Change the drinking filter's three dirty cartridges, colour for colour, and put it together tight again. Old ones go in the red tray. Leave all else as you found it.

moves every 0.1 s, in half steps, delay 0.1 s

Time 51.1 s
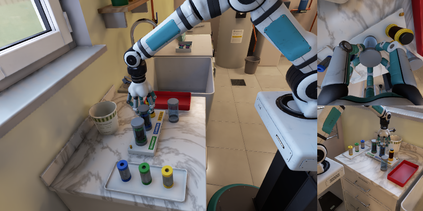C536 R475622415500600500600500492055t500465647i534489647m521529647r480528647l467489647e562510392

Rt500533482i458514473m475465473r524467474l538513475
Rt500535479i456515469m473463469r526465470l541514471
R504498500500498500500t500534480m474463470r526465471l540513472
R504496500500490500500i457514470
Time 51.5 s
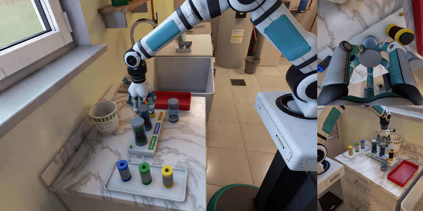C536 R475622415500600500600500492050t500468646i532489646m519528646r481527646l469490646e562510392

R504496500500478500500t500533481
R504496500500456500500m476462470
R504496500500434500500i457511471m478461471r529467471l539516472
R504496498500412500500
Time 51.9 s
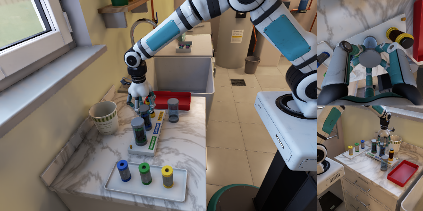C536 R475622415500600500600500509050t500468646i531492646m515529646r477524646l469487646e562510392

R504496498500398500500i458510471m481460471r531469471l539519472
R504496500500394500500
R504496500500394500500m478461471l540515472
R504496500500394500500
